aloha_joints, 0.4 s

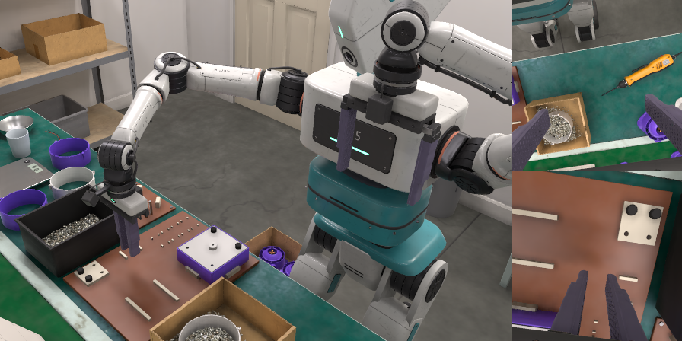R joints 102 54 -116 87 -81 75 29, 502 -349 84, -1 1 -100, 2 -100 -1, 24. L joints 148 38 -100 99 -41 108 -115, 322 169 448, 0 0 -100, 0 100 0, 128. Torso joints 323. Base. Camera 997 519 928, -61 -57 -54, -69 72 3
[2.576, 0.668, -1.753, 1.736, -0.713, 1.878, -2.009, 1.00, 1.780, 0.940, -2.020, 1.519, -1.416, 1.306, 0.509, 0.19, 0.323, 0.000, 0.000, 0.000]

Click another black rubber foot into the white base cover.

[2.576, 0.668, -1.753, 1.735, -0.712, 1.879, -2.009, 1.00, 1.644, 0.693, -1.953, 0.953, -1.323, 1.333, 0.199, 0.19, 0.323, 0.000, 0.000, 0.000]
